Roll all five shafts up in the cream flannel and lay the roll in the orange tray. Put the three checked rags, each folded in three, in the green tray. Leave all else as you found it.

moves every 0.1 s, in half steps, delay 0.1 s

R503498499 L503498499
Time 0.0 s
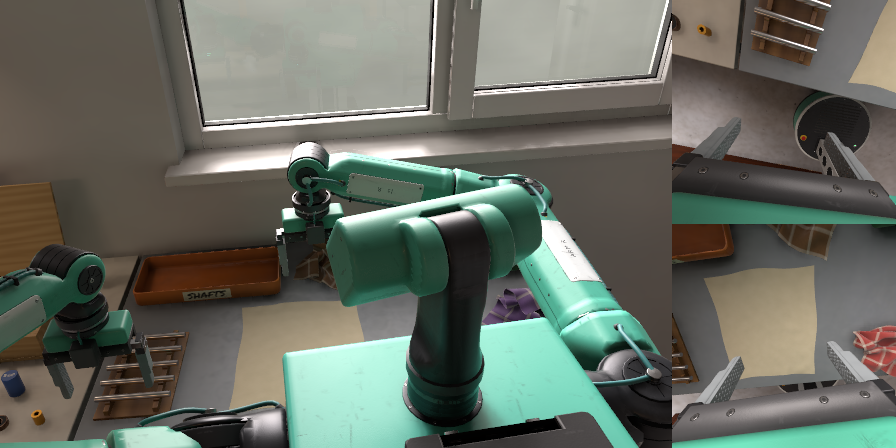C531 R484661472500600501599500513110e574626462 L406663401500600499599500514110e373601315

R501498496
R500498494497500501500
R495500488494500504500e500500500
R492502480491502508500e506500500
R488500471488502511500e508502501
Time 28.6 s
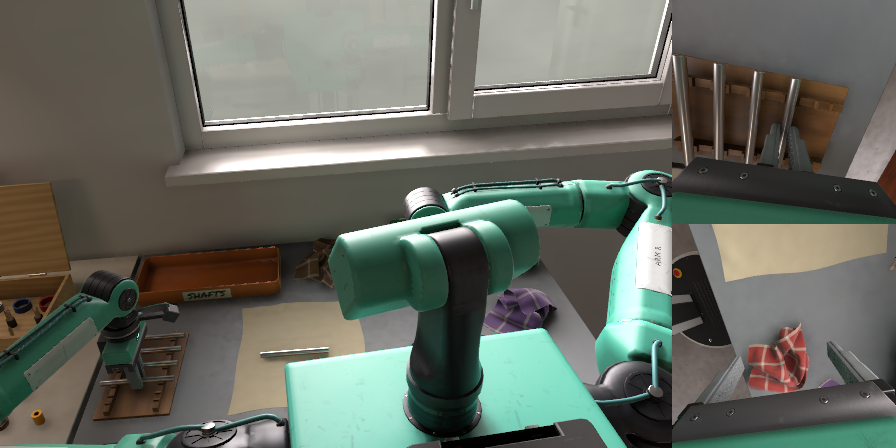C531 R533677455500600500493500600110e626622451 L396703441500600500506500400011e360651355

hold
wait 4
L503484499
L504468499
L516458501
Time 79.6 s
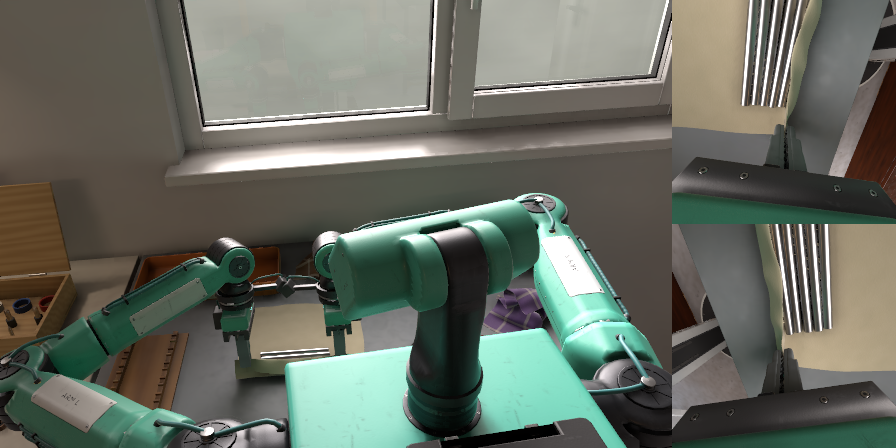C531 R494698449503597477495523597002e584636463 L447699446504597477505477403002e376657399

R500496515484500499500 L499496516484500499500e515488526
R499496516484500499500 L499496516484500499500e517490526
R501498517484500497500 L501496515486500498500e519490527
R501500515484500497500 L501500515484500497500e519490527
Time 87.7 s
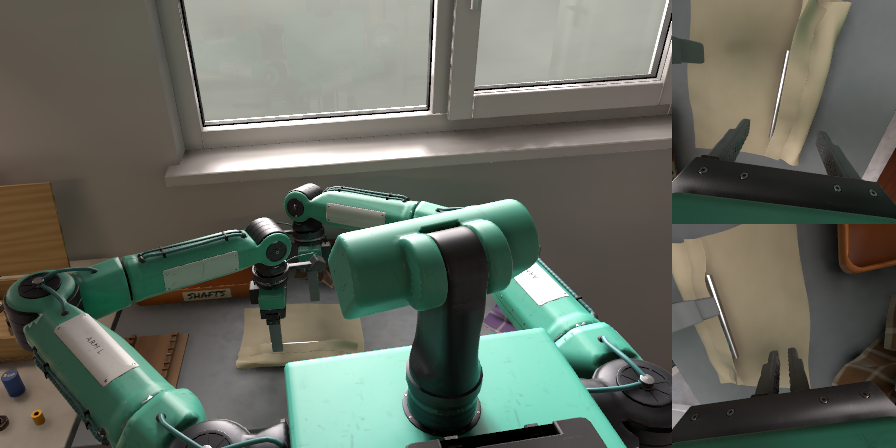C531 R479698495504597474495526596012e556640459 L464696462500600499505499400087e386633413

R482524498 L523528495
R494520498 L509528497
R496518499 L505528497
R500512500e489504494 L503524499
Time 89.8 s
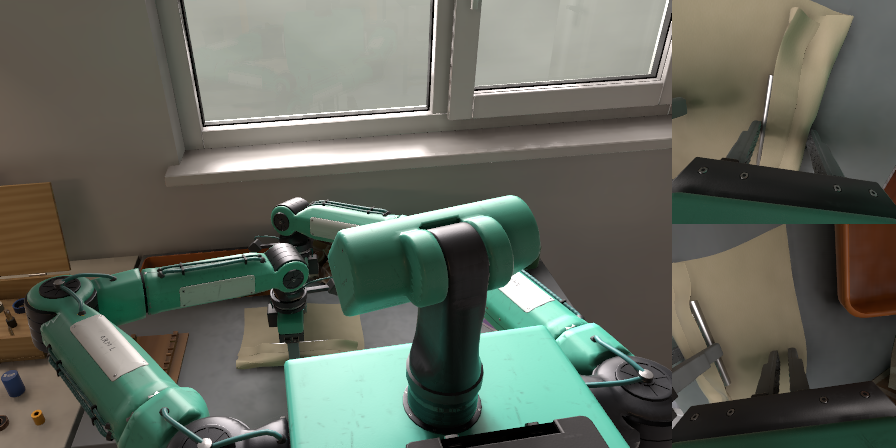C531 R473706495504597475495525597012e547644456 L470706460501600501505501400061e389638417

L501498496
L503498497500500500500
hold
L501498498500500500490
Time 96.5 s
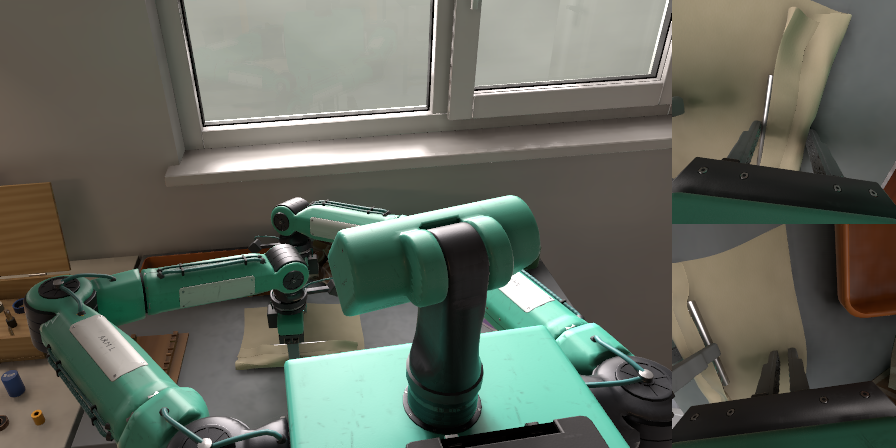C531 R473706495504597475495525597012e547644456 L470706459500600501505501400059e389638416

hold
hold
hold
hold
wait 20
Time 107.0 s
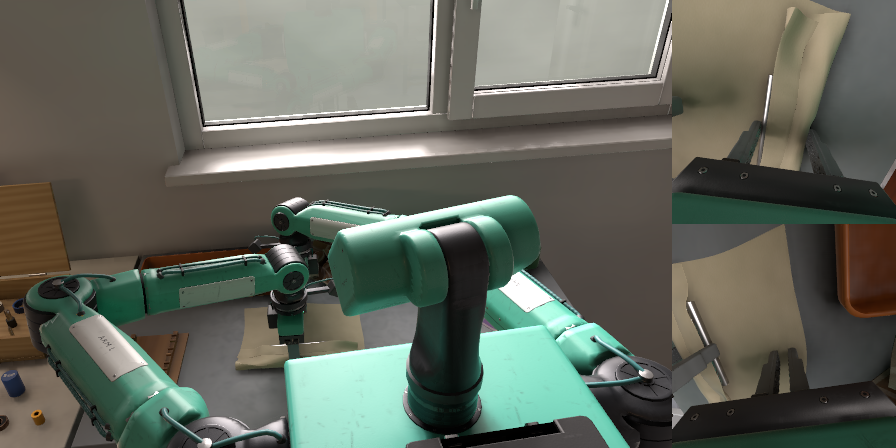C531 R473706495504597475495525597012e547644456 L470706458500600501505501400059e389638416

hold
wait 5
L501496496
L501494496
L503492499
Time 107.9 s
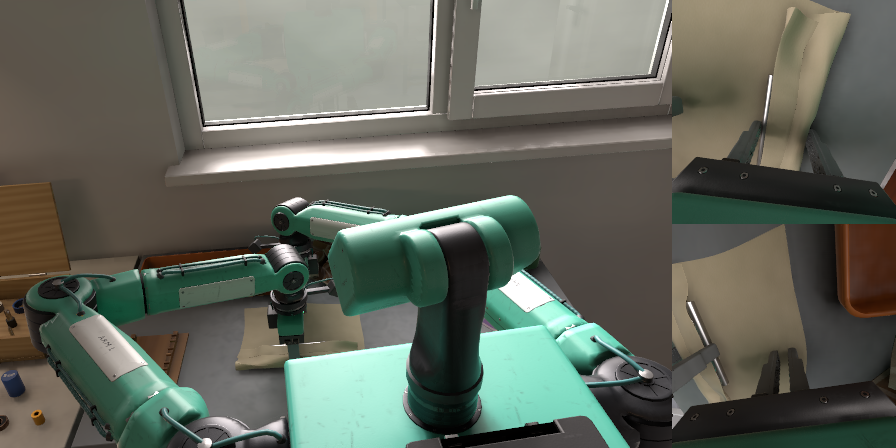C531 R473706495504597475495525597012e547644456 L470706458500600501505501400059e389638416

L503494499
L501496498
L502498501500500500490
L503496499500500500490
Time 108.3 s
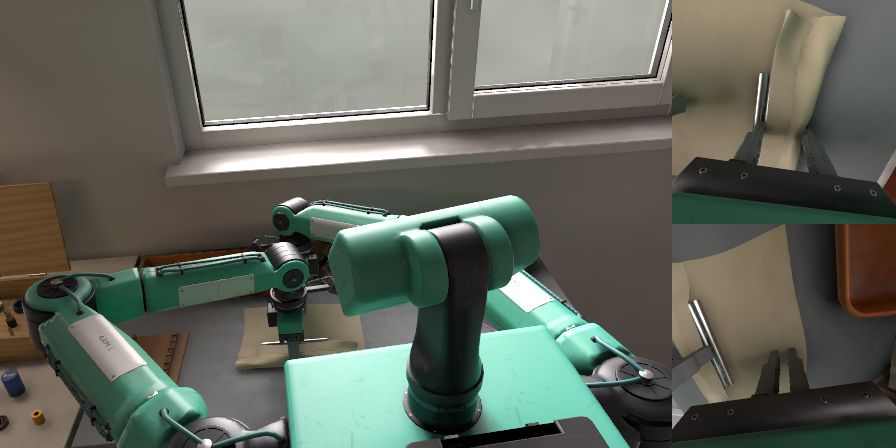C531 R473706495504597475495525597012e547644456 L470705458500600501505501400050e389637416

L503496499
hold
hold
hold
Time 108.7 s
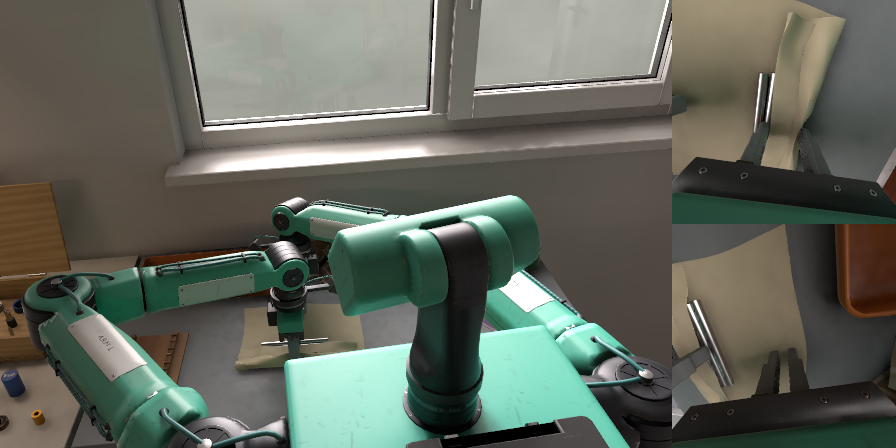C531 R473706495504597475495525597012e547644456 L470704458500600501505501400040e389637416

L501498498500500500503
hold
L503498499500500500497
hold
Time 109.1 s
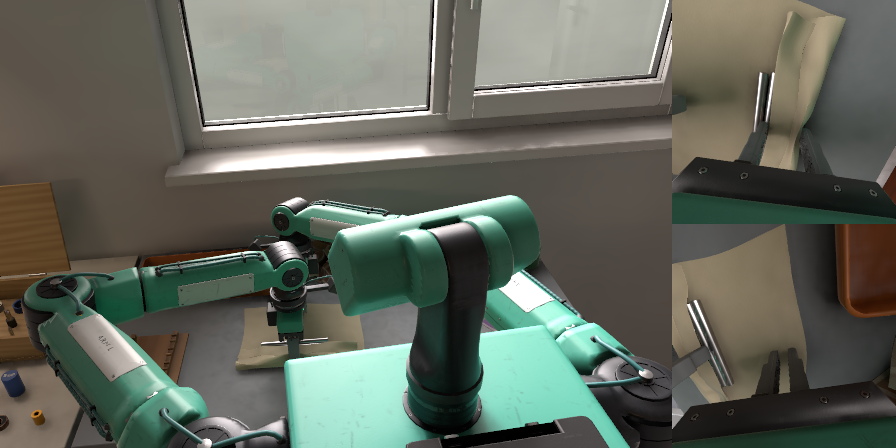C531 R473706495504597475495525597012e547644456 L470704458500600501505501400043e389637416

hold
hold
L501494503500500500508
L501490504500500500535
L500492506
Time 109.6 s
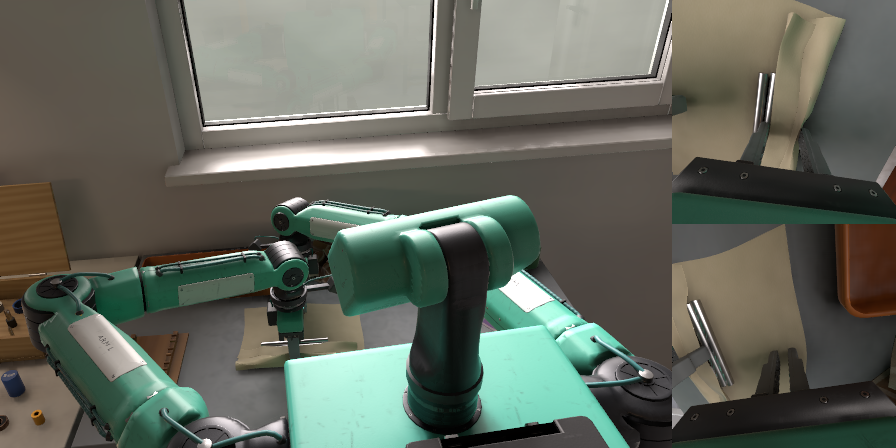C531 R473706495504597475495525597012e547644456 L470704458500600501505500400043e389637416

L502496507500500500519
L502500507
L501504503
L502510501
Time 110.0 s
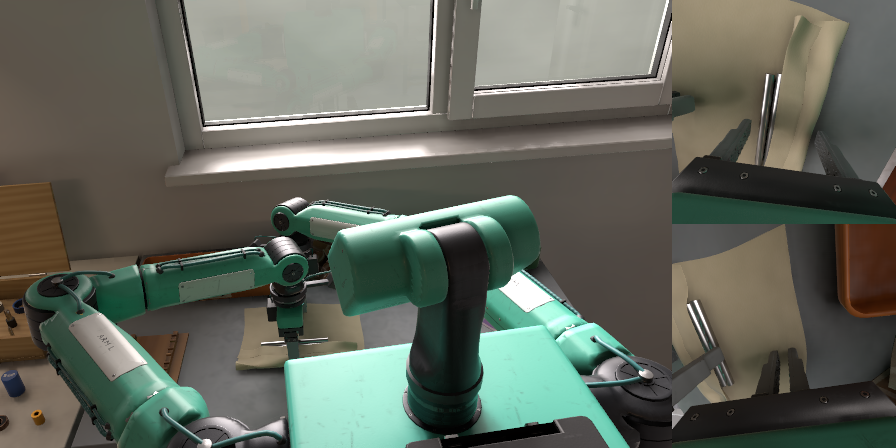C531 R473706495504597475495525597012e547644456 L470703460501600500505500400084e389637417

L503514499
L503514499
L501512498
hold
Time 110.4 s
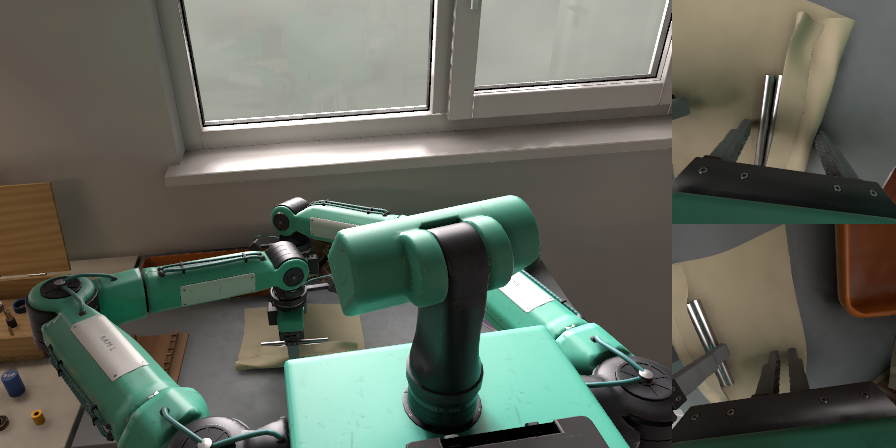C531 R473706495504597475495525597012e547644456 L470706460501600500505500400084e389638417

hold
hold
L502498501499500502492
L501498503499500502482
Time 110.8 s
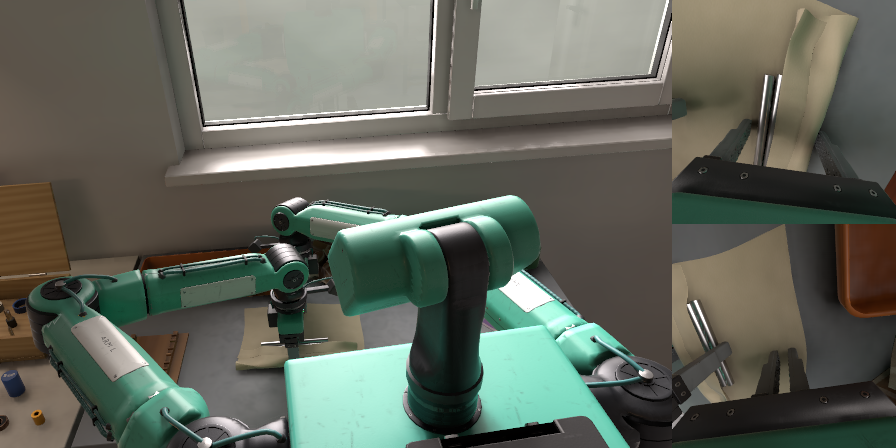C531 R473706495504597475495525597012e547644456 L470707460500600500505500400084e389639417

L501498504
L501498504
hold
hold
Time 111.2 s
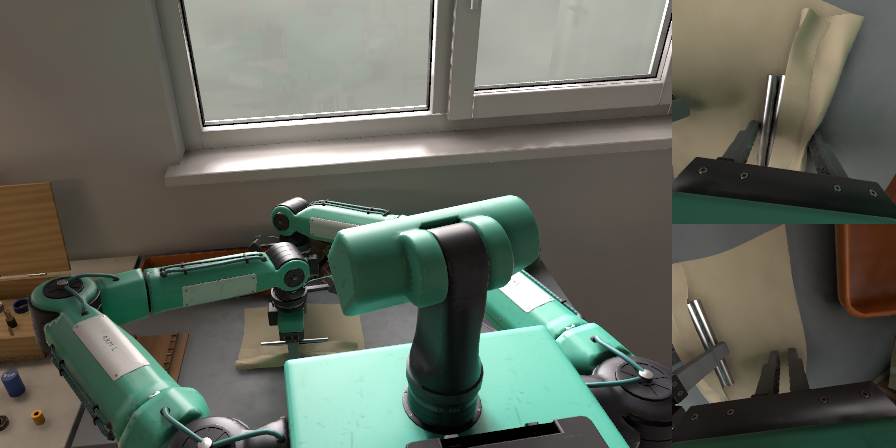C531 R473706495504597475495525597012e547644456 L470707461500600500505500400066e390638417

L503498499500500500486
hold
hold
hold
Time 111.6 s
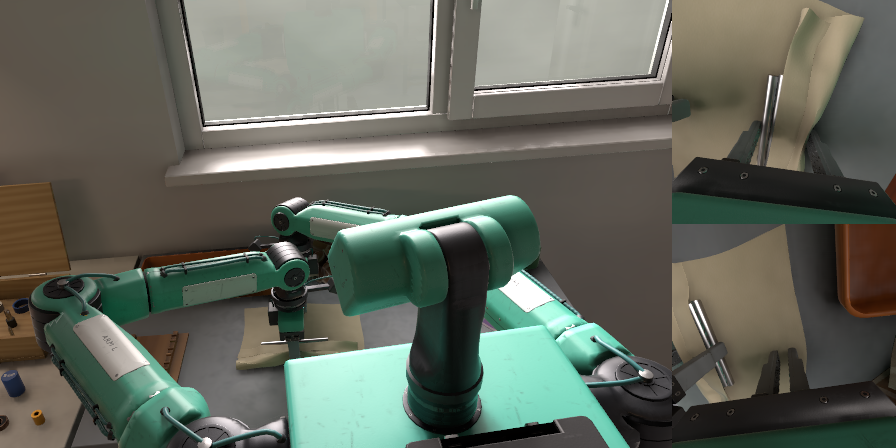C531 R473706495504597475495525597012e547644456 L470707461500600500505500400059e390638417

hold
hold
hold
hold
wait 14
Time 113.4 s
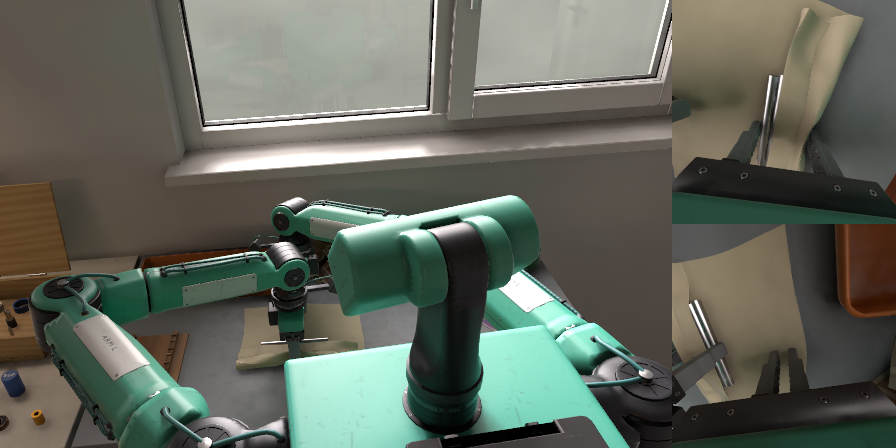C531 R473706495504597475495525597012e547644456 L470707461500600500505500400059e390638417

hold
hold
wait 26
L503500499500500500486
hold
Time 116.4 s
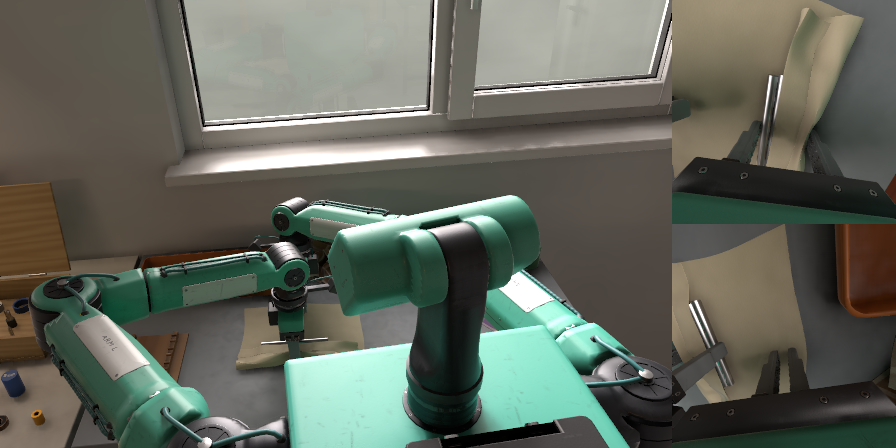C531 R473706495504597475495525597012e547644456 L470707461500600500505500400059e390638417

hold
hold
hold
hold
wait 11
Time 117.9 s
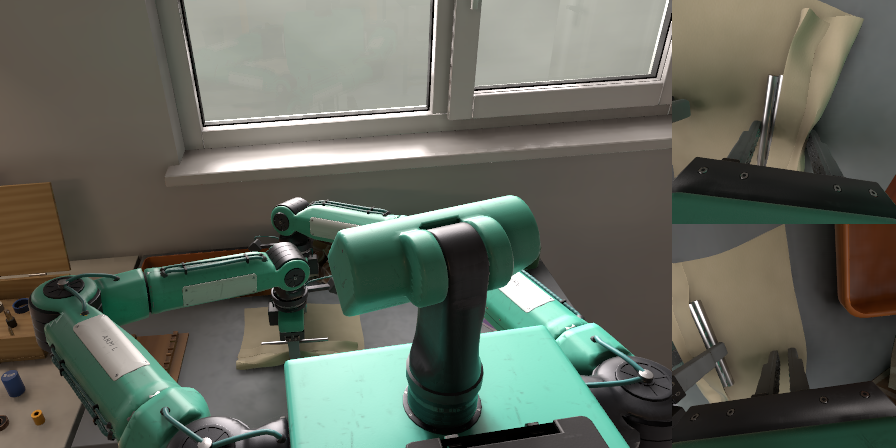C531 R473706495504597475495525597012e547644456 L470707461500600500505500400059e390638417

hold
hold
hold
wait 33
L502498501496500499500
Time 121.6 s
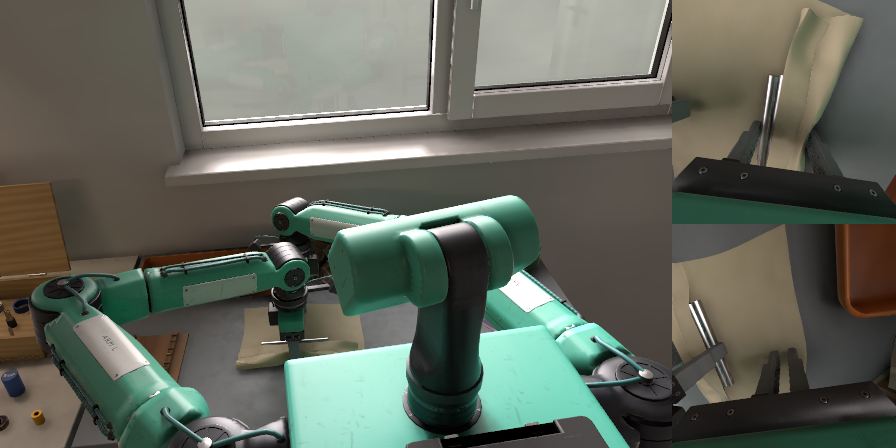C531 R473706495504597475495525597012e547644456 L470707461500600500505500400059e390638417

L502496501492500499500
L502496501490500499500
L502496501492500498500
L502496501492500498500
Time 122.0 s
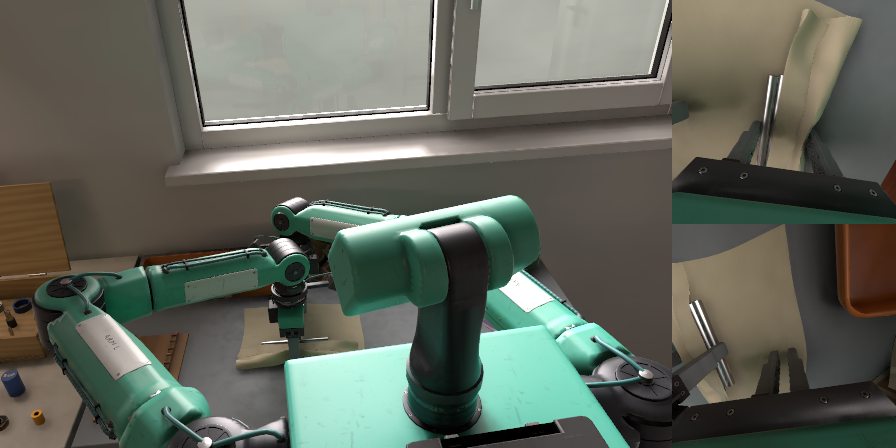C531 R473706495504597475495525597012e547644456 L470707461501600494505494400059e391639418

L502496501490500499500
L501496503490500499500
L501496503492500499500
L501496503
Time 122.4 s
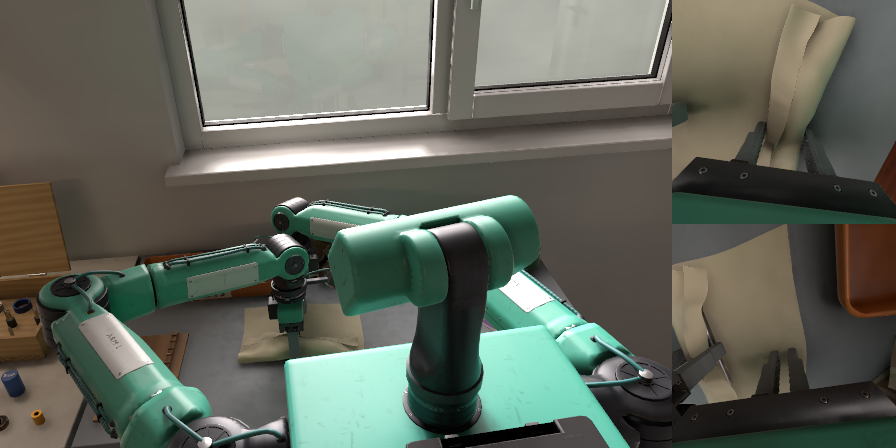C531 R473706495504597475495525597012e547644456 L470706462502599488505488401048e392639419

L501498503498500499500
hold
hold
hold
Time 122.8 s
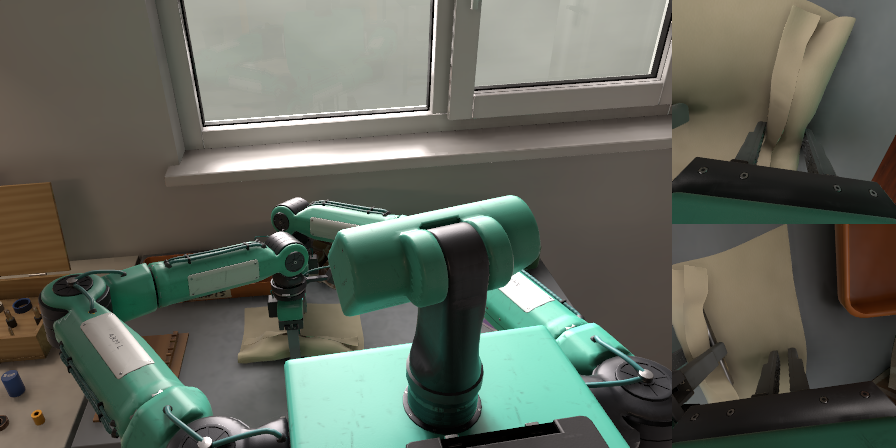C531 R473706495504597475495525597012e547644456 L470706462502599486505486401048e392639420

L500498500502500501505
L502498501504500501503e500492500
L503500499506500502500
L503502499510500501500
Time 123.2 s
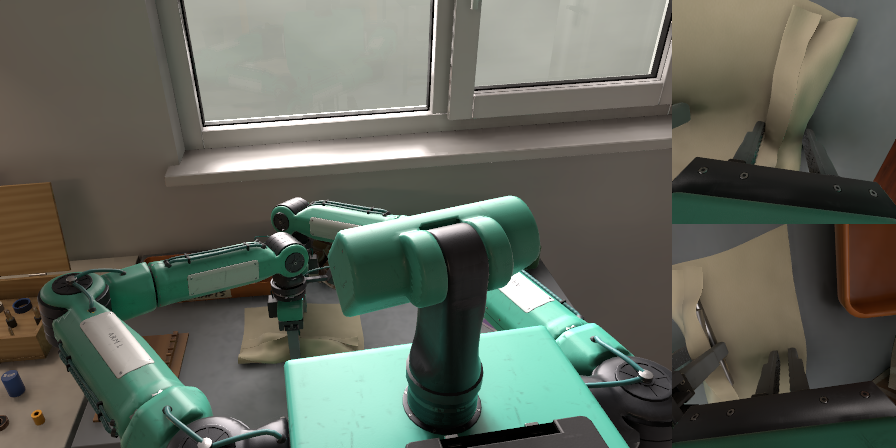C531 R473706495504597475495525597012e547644456 L470706463502599488505488401051e392639420

L500502500514500502500
L501502498516500503500
L503502499514500502500
L503502499508500501500
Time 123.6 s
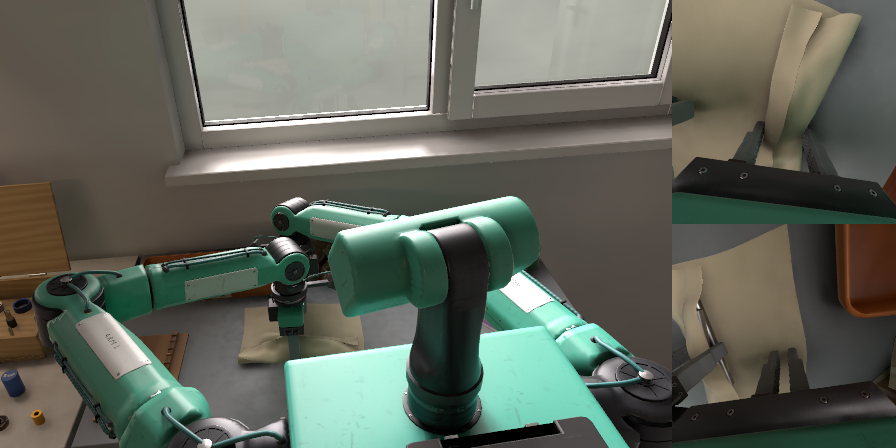C531 R473706495504597475495525597012e547644456 L470707462500600498505498400051e391638418

hold
hold
hold
hold
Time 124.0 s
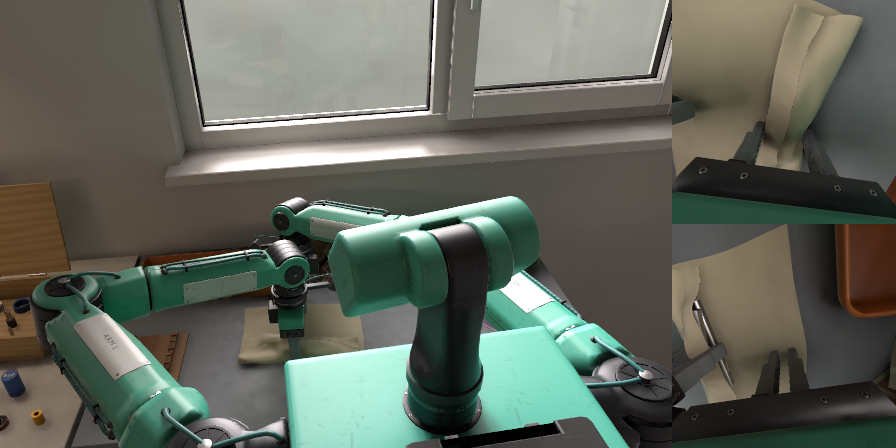C531 R473706495504597475495525597012e547644456 L470707462500600500505500400051e390638418

L502500501502500501490
hold
L499502502
hold
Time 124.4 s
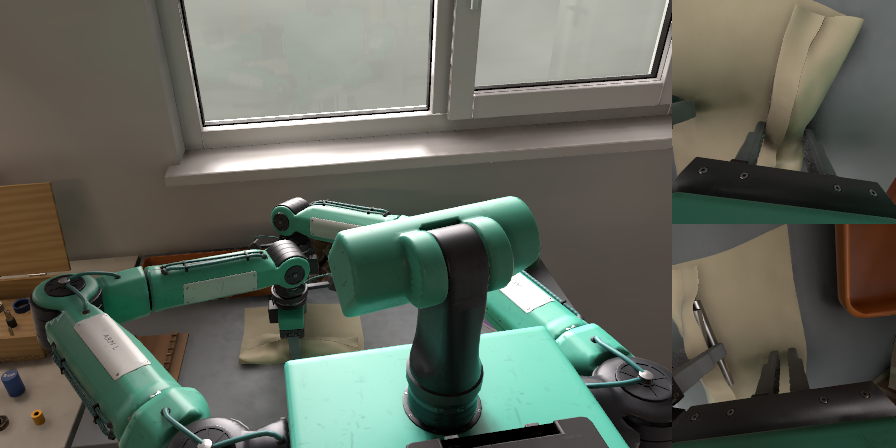C531 R473706495504597475495525597012e547644456 L470707462500600500505500400048e390638418

L502502501500500500492
L502502501500500500490
hold
L501500498499500502497
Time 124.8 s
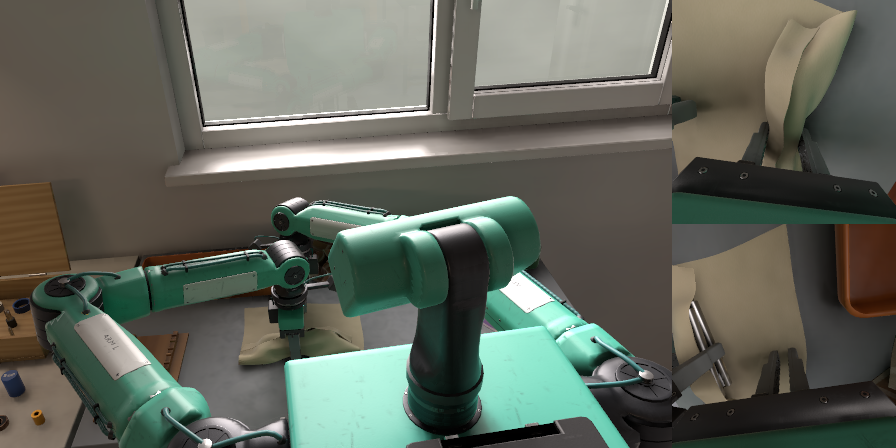C531 R473706495504597475495525597012e547644456 L470707463500600500505500400038e390638418

hold
L503498499500500500500
hold
hold
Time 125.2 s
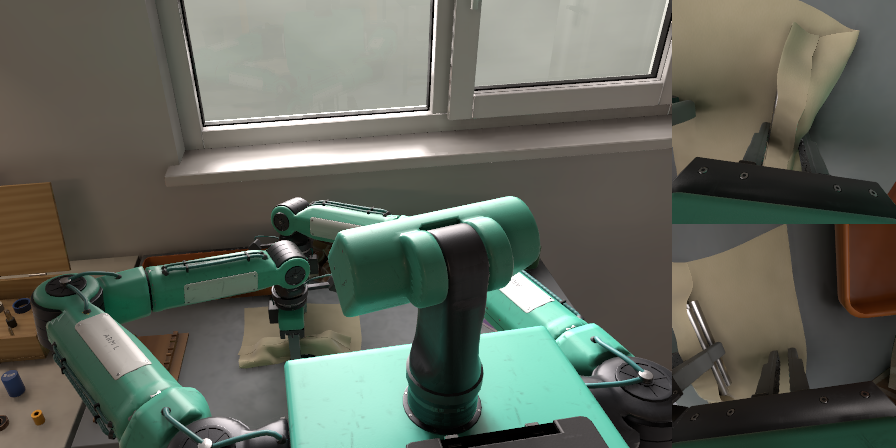C531 R473706495504597475495525597012e547644456 L470707463500600500505500400036e391638418

hold
L503496499496500499500
L503494499490500499500
L502494501488500498500
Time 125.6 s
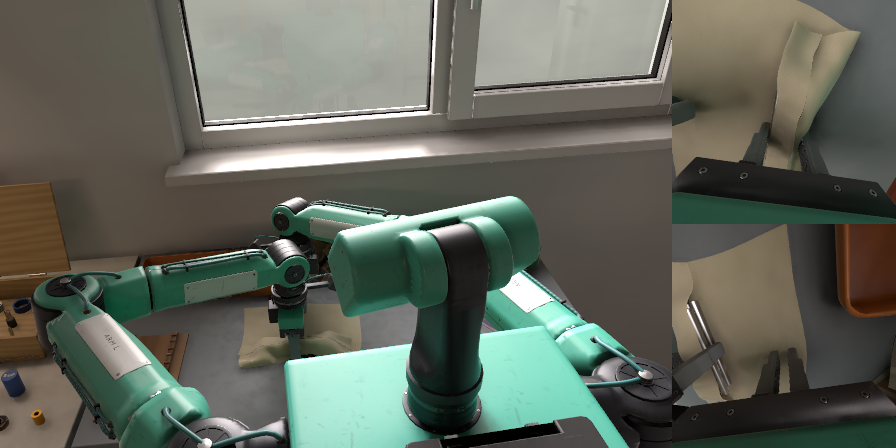C531 R473706495504597475495525597012e547644456 L470707463500600498505498400036e391638418

L502496501490500499497
L503496499490500499500
L502494501488500498500
L501494503488500498500
